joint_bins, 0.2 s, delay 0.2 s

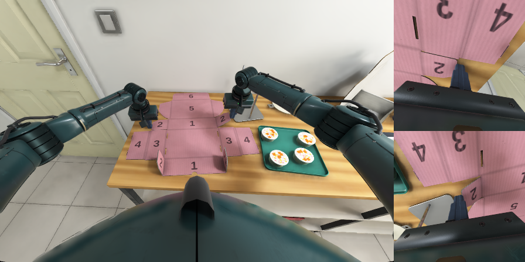R joints 70 21 -75 57 67 -78 32, 621 -164 61, 16 4 -99, -5 100 3, 0. L joints 64 29 -74 63 62 -74 37, 600 225 14, 17 2 -98, -6 100 1, 0. Torso joints 449. Base. Head 0 49. Camera 107 0 535, 66 0 -75, 0 -100 0

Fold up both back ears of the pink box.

121 116 135 121 132 138 129 0 128 128 128 128 128 128 128 0 128 128 128 128 128 128
